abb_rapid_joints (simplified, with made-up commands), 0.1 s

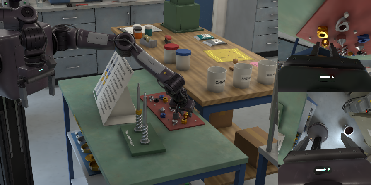R joints -19 142 48 117 -77 49 155, 396 -199 358, 0 0 -100, 0 -100 0, 110. L joints 88 31 -136 41 -71 -2 -155, 566 554 37, -8 61 -79, -99 -14 0, 34. Torso joints 719. Base. Camera 1398 -1026 924, -53 75 -40, 82 58 0
T_ROB_R: MoveAbsJ [-19.4,141.6,48.3,117.5,-76.7,48.9,154.6], v10, fine, tool0;
T_ROB_R: g_MoveTo 110.0;
T_ROB_L: MoveAbsJ [88.4,31.0,-136.4,41.5,-71.1,-2.0,-154.8], v10, fine, tool0;
T_ROB_L: g_MoveTo 33.6;
Set_torso [718.6];
Set_base [0.0,0.0,0.0];

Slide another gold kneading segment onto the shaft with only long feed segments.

T_ROB_L: MoveAbsJ [87.2,30.6,-136.3,40.4,-70.5,-1.9,-154.9], v80, fine, tool0;
Set_base [0.1,0.0,0.0];
